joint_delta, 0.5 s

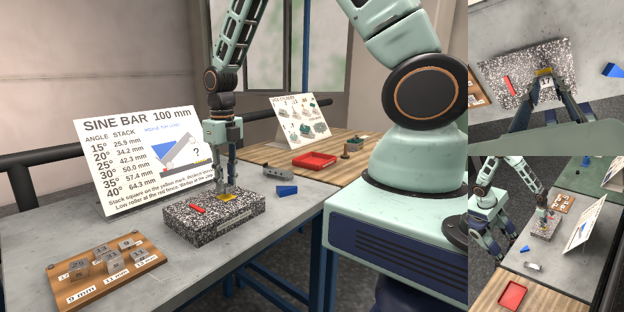R joints -13 28 -7 118 6 34 1, 455 49 93, 1 0 -100, -1 -100 0, 31. Torso joints 416. Base. Camera -70 495 375, 71 -65 -28, -69 -73 -5

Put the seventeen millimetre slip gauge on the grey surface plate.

R497533504493505480508469 B500500500
